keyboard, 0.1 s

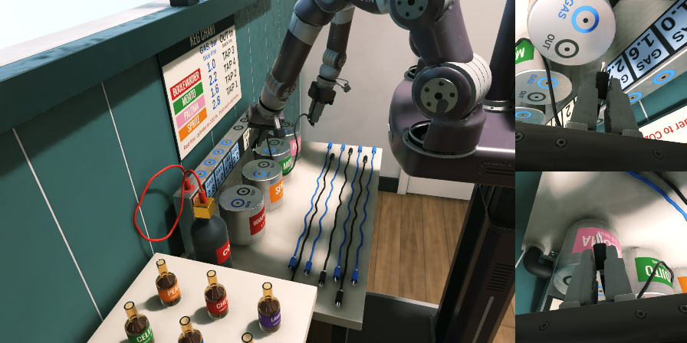R 165 581 1261, -32 95 -3, 41 10 -91, 14. L -42 509 972, -35 88 32, -93 -30 -21, 14. Base. Camera 740, -4 54 84, 100 7 0

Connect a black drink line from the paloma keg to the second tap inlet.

R> a7 r6 w7 k2 e1 j4 x14 L> a3 r8 w26 i4 l1 x14
